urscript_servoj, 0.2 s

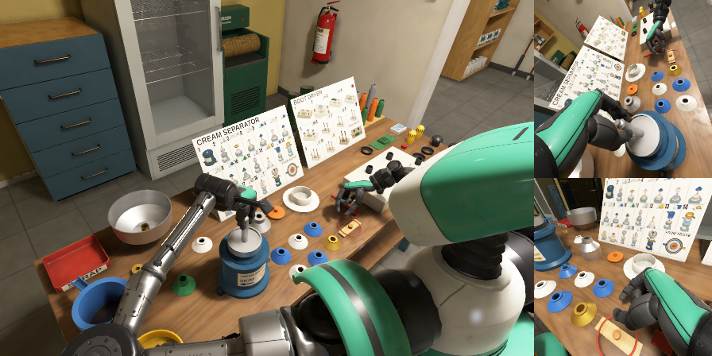R joints 83 54 -99 77 145 -45 -33, 544 -173 796, -37 53 -76, 82 57 0, 7, tips 15 31 124, 15 63 125, 6 43 75, -10 40 66, -22 40 59. L joints 78 83 -63 128 91 -57 3, 454 215 969, 1 -3 -100, -74 67 -3, 10, tips 15 -33 124, 24 -57 126, 6 -59 125, -10 -42 56, -22 -42 51. Torso joints 218. Camera -80 401 1586, 70 -31 -64, -36 -93 6
servoj([1.4427, 0.9467, -1.7291, 1.3394, 2.5357, -0.7854, -0.5822]) # right
rq_move(236) # right
set_thumb([0.015, 0.031, 0.124]) # right
set_index([0.015, 0.063, 0.125]) # right
set_middle([0.006, 0.043, 0.075]) # right
set_ring([-0.010, 0.040, 0.066]) # right
set_little([-0.022, 0.040, 0.059]) # right
servoj([1.3696, 1.4523, -1.1031, 2.2306, 1.5910, -1.0027, 0.0469]) # left
rq_move(229) # left
set_thumb([0.015, -0.033, 0.124]) # left
set_index([0.024, -0.057, 0.126]) # left
set_middle([0.006, -0.059, 0.125]) # left
set_ring([-0.010, -0.042, 0.056]) # left
set_little([-0.022, -0.042, 0.051]) # left
set_torso([0.218])

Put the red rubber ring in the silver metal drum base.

servoj([1.4435, 0.9480, -1.7293, 1.3410, 2.5352, -0.7850, -0.5817]) # right
rq_move(235) # right
set_thumb([0.015, 0.030, 0.124]) # right
set_index([0.016, 0.063, 0.125]) # right
set_ring([-0.009, 0.040, 0.066]) # right
servoj([1.3704, 1.4567, -1.1058, 2.2969, 1.4223, -1.0252, 0.3338]) # left
rq_move(255) # left
set_thumb([0.017, -0.045, 0.121]) # left
set_index([0.022, -0.049, 0.123]) # left
set_middle([0.006, -0.054, 0.123]) # left
set_little([-0.021, -0.041, 0.051]) # left
